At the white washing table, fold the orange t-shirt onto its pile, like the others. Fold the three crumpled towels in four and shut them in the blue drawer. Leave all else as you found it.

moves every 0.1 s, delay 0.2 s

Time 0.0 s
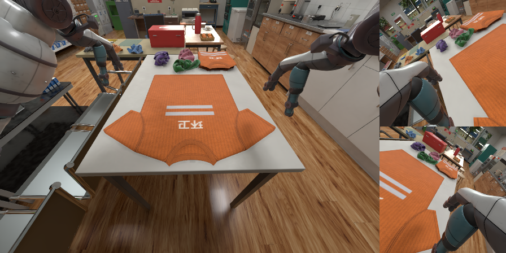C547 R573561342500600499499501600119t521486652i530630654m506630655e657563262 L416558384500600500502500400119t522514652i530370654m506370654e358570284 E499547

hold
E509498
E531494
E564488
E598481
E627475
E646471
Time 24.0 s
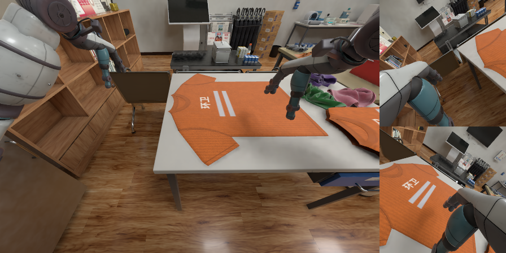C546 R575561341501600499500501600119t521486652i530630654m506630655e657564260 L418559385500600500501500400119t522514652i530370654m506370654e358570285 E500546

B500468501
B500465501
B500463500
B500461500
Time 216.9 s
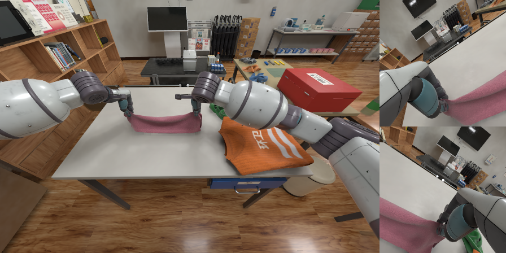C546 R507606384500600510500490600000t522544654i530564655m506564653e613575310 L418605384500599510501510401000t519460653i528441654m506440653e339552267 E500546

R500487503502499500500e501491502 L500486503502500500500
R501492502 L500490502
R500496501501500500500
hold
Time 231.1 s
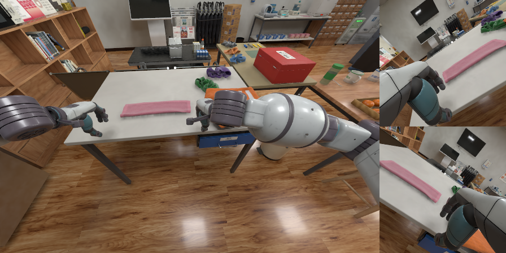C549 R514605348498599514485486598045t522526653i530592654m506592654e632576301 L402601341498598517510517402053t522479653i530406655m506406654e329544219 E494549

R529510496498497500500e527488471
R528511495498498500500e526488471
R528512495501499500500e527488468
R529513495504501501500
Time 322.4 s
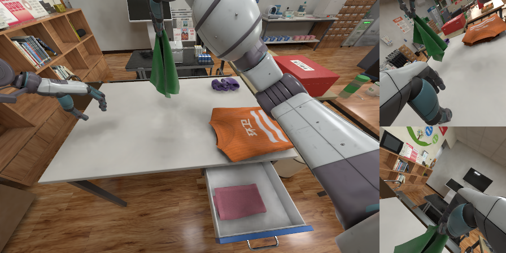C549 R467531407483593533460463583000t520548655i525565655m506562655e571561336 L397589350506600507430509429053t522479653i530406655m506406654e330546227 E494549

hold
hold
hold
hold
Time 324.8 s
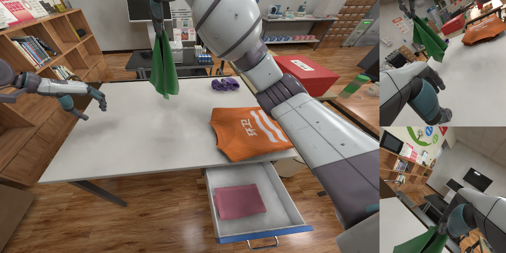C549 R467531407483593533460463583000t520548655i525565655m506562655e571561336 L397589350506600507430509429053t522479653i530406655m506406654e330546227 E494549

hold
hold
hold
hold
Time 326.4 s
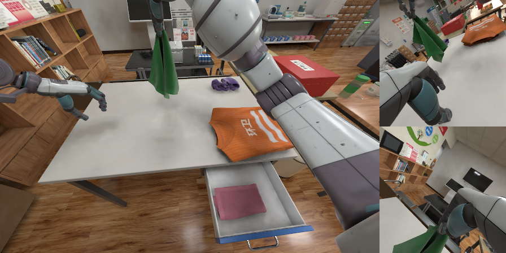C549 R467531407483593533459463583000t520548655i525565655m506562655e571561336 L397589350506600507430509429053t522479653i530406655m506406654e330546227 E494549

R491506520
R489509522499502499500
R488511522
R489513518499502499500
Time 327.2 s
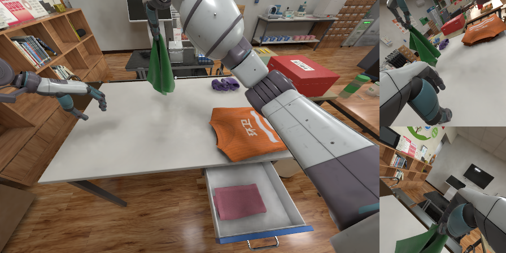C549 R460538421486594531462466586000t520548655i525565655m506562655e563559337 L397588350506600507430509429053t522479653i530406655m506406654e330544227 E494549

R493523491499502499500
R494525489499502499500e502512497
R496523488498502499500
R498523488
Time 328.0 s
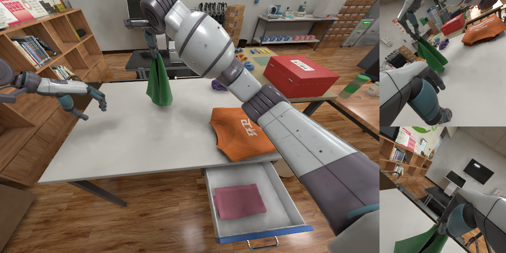C549 R456556414488595529465469588000t520548655i525565655m506562655e562569335 L397589350506600507430509429053t522479653i530406655m506406654e330545227 E494549

R500520484
R500520483
R500519483500501500500
R500519482e508512495
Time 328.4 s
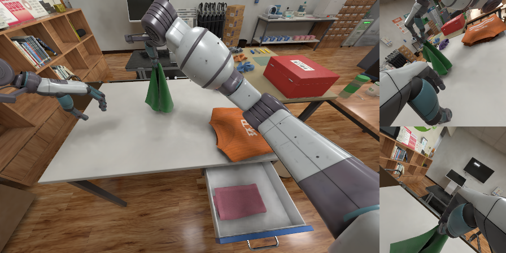C549 R456564408489595529466469589000t520548655i525565655m506562655e565576333 L397589350506600507430509429053t522479653i530406655m506406654e330545227 E494549

R500518482
R501518481
R500518481
R500519480
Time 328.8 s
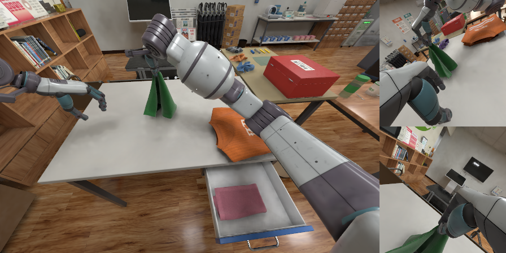C549 R456572400489595529467469589000t520548655i525565655m506562655e568581330 L397588350506600507430509429053t522479653i530406655m506406654e330544227 E494549

R500518481500501500500
R501518481
R501518481
R501518480
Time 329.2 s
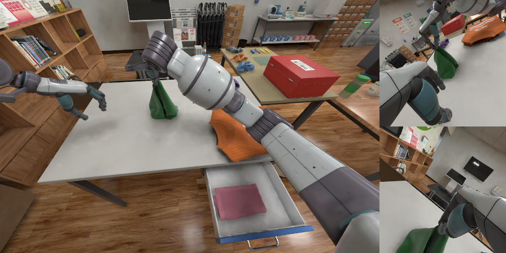C549 R456579392489595529467469589000t520548655i525565655m506562655e570588327 L397588350506600507430509429053t522479653i530406655m506406654e330544227 E494549

R501518481e506511493
R501518481e506510493
R500518481499501500500e505511492
R500518481e503512492
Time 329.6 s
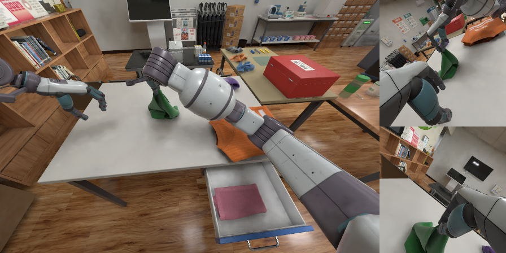C549 R457586384489595529467469589000t520548655i525565655m506562655e572593324 L397588350506600507430509429053t522479653i530406655m506406654e330544227 E494549

R500518481e503512492
R501519482500501499500e504513492
R501517482e503512492
R500518481e503512491
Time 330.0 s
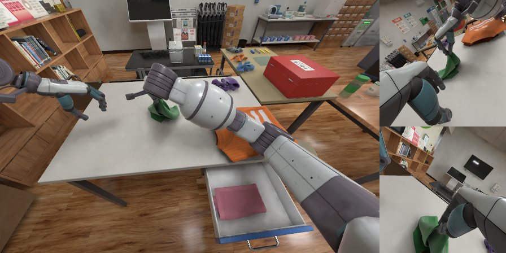C549 R457594377489595529468469590000t520548655i525565655m506562655e574598320 L397588350506600507430509429053t522479653i530406655m506406654e330544227 E494549

R500517481e504512491
R500518481500501500500e504512491
R501518481
R500517481
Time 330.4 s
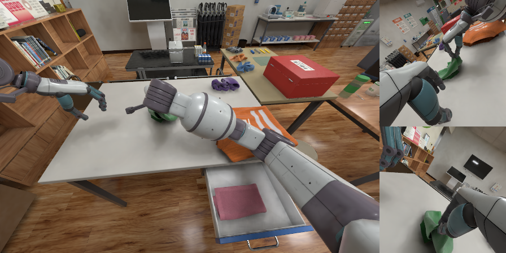C549 R457601369490595529469469590000t520548655i525565655m506562655e576603317 L397588350506600507430509429053t522479653i530406655m506406654e330544227 E494549

R500517481
R500517481499501500500
R501518481
R500517480e503510491
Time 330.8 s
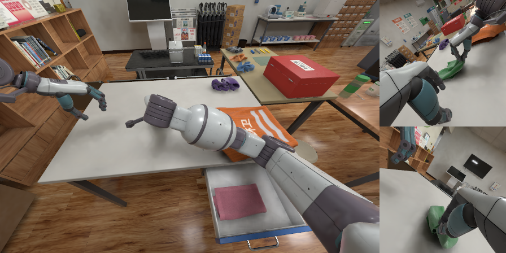C549 R457608361490595529469469590000t520548655i525565655m506562655e577608313 L397588350506600507430509429053t522479653i530406655m506406654e330544227 E494549

R500517480e504509491
R501516481500501500500e503510491
R501517481e502511490
R501516482
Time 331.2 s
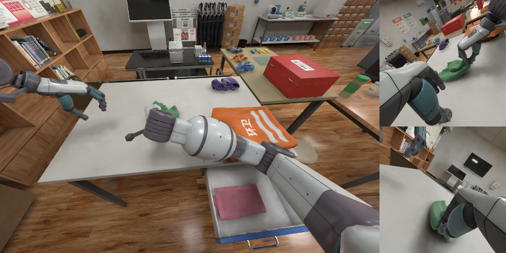C549 R457615353490595529470469590000t520548655i525565655m506562655e578613309 L397588350506600507430509429053t522479653i530406655m506406654e330545227 E494549

R500513485
R500510488
R500508491
hold
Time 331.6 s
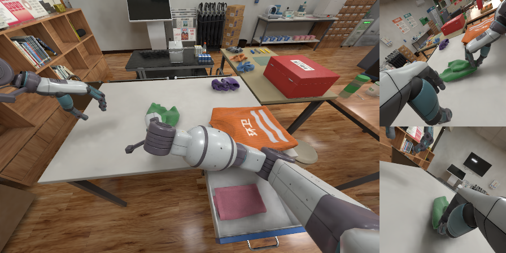C549 R458621346490595529471469591000t520548655i525565655m506562655e579617305 L397588350506600507430509429053t522479653i530406655m506406654e330544227 E494549

hold
R500500500
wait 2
Re502492506
Re506481515
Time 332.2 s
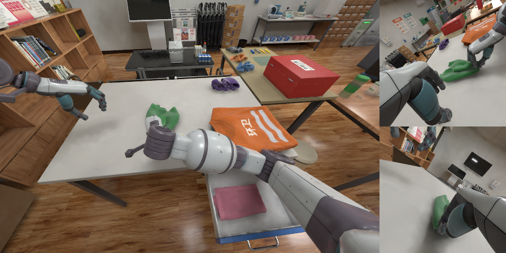C549 R458622345490595529471469591000t520548655i525565655m506562655e579618303 L397588350506600507430509429053t522479653i530406655m506406654e330544227 E494549

Re509472522
Re508469523
R500500500500500500500e507468523
Re506467522
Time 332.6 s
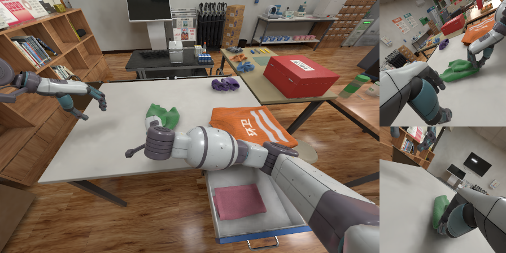C549 R458622345490595529471469591000t520548655i525565655m506562655e582612308 L397588350506600507430509429053t522479653i530406655m506406654e330544227 E494549

Re504467521
Re503466520
Re502466519
Re501465518
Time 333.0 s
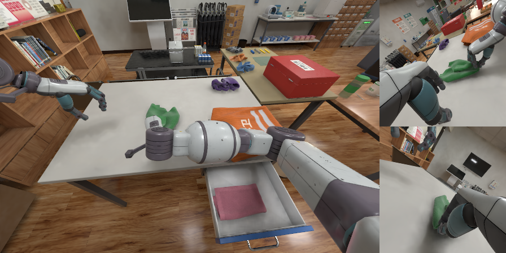C549 R458622345490595530471469590000t520548655i525565655m506562655e584599317 L397588350506600507430509429053t522479653i530406655m506406654e330544227 E494549

Re500464518
Re498465516
Re497466515
Re496466514
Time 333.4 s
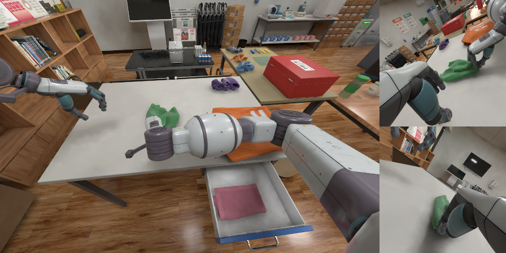C549 R458622345490595530471469590000t520548655i525565655m506562655e585585325 L397588350506600507430509429053t522479653i530406655m506406654e330544227 E494549

hold
hold
hold
hold
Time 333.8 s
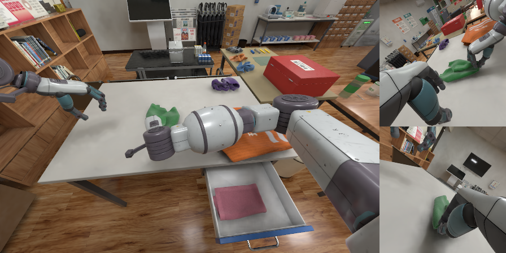C549 R458622345490595529471469590000t520548655i525565655m506562655e584573330 L397588350506600507430509429053t522479653i530406655m506406654e330544227 E494549

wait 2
Rt504526490i503483493m501496497
Rt502505496i504501498m500510499
Rt501484499i503516500m500519501
Rt501482499i503520500m500524500
Rt501477500i502519500
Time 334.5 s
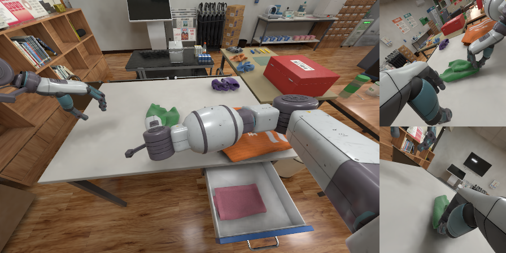C549 R458622345490595529471469591000t520548654i526567655m506564654e584573330 L397588350506600507430509429053t522479653i530406655m506406654e330544227 E494549

Rt500489500m500510500
Rt500496500m500503500
Ri500501500
hold
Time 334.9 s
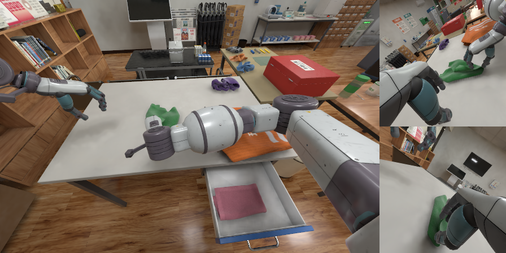C549 R458622345490595529471469591040t522527653i530587655m506587654e584573330 L397588350506600507430509429053t522479653i530406655m506406654e330544227 E494549

hold
R501499499
Re499496501
hold
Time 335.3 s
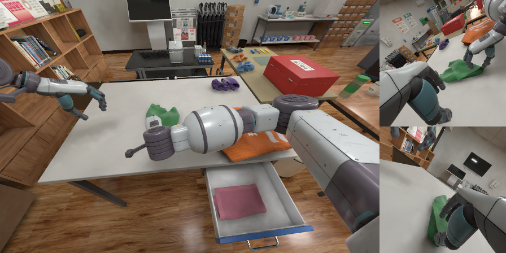C549 R458622345490595529471469591040t521528653i530588655m506588654e584573330 L397588350506600507430509429053t522479653i530406655m506406654e330544227 E494549

hold
R500500499
hold
R500499499
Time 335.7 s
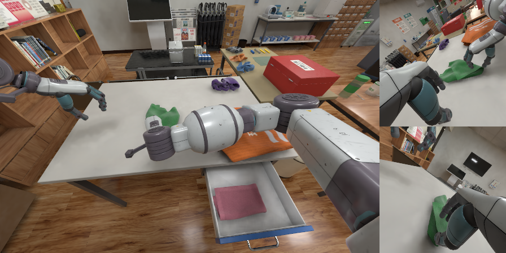C549 R458622344490595529471469591040t521528653i530588655m506588654e584572330 L397588350506600507430509429053t522479653i530406655m506406654e330544227 E494549

hold
R500499499
hold
hold
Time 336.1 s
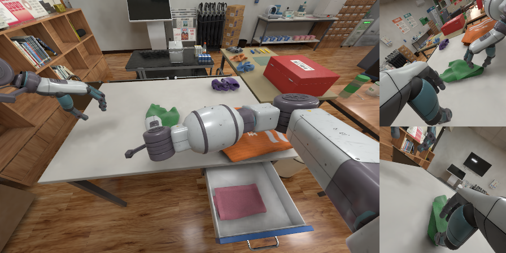C549 R458622344490595529471469591040t521528653i530588655m506588654e584572330 L397588350506600507430509429053t522479653i530406655m506406654e330544227 E494549

R500495498 L501501502500501500500i500501500
R501490495499499499500 L503501505500502500500t500496500i500504500m500504500
R502483493 L506502508500504499500t500495500i500505500
R504479493498498499500e504485503 L507503512500505499500i500505500m500505500
R505477496498495499500 L508504515500506499500t500501500i500501500m500500501
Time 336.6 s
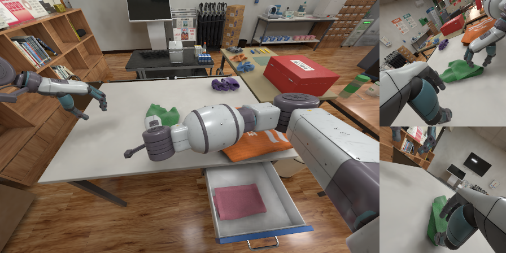C549 R458620343490595529470470591040t521528653i530588655m506588654e584572330 L397589351506600507429509430051t522478653i530407655m506406654e330545228 E494549

R506479500498492498500 L510504518501507500500t500495500i500503500m500501500
R507483505497489498500 L510505519501507500500t499500500i500501500m500501500
R508484509497487498500 L509505521500507500500t500499500
R509485513497485499500e532475494 L509504522500507499500t500494499i500505499m500504499
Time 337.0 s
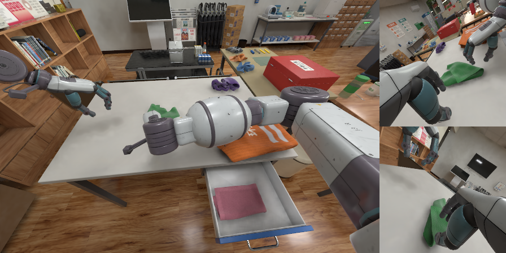C549 R460612341490596526464472589040t521528653i530588655m506588654e587566331 L401590357508599506424510436044t522475653i530411655m506410655e332548236 E494549

R510486516498485499500 L510504522500507499500t500499500i500499500m500501500
R511487520498485499500 L509505522501506500500i500499500
R512488521497485499500 L508505522501506500500
R512490523497485499500 L508505522500507500500e512506527
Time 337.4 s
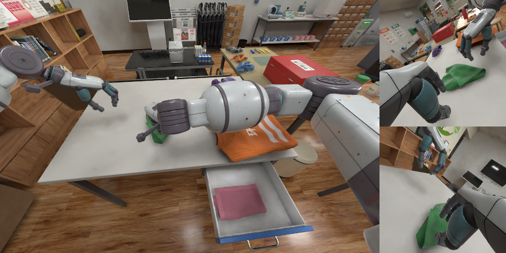C549 R463605345489597521447476581040t521528653i530588655m506588654e599556329 L404592365510599506418511444036t522470653i530415654m506413654e335552247 E494549

R512491524498486499500 L509505522500507500500e513504528
R511494525498486499500 L509505522501507500500
R510495525498485499500 L509506521501506500500
R510497523498485499500 L509506520500506500500
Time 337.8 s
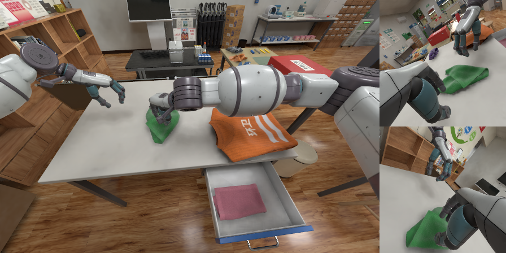C549 R468601354487598515431480569040t521528653i530588655m506588654e609548326 L408594374510599505413511452040t521472653i530412654m506412654e340555258 E494549

R509498522498485499500e507481497 L510506519500506500500
R509500522498486499500e505483498 L510506519500506500500
R508500523499486500500e502487499 L510507518500506500500
R508500523499486500500 L510506518501506500500
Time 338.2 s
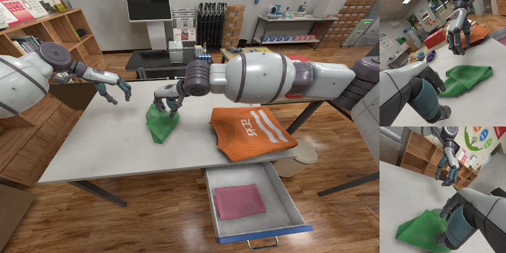C549 R471600363486599510417483553040t521528653i530588655m506588654e613541323 L412596383511599504409512460040t521472653i530412654m506412654e346558268 E494549

R508502524500485500500 L511507518501506500500
R507502525500485499500 L511507518500506500500
R507502525500485499500 L511507518500506500500
R507503525500485499500 L511507517500505500500
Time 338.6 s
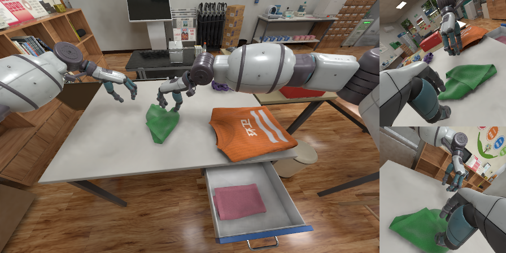C549 R475600372485599507408484536040t521528653i530588655m506588654e614538324 L416599390512599504406513469040t521472653i530412654m506412654e352560277 E494549

R507505525500485499500e488516506 L511507517500505500500
R506505526500486499500e484515508 L512507517501506500500e518500521
R506506527499486499500e480515509 L512507516501506500500
R505507528500485499500e478515509 L512508516500506500500
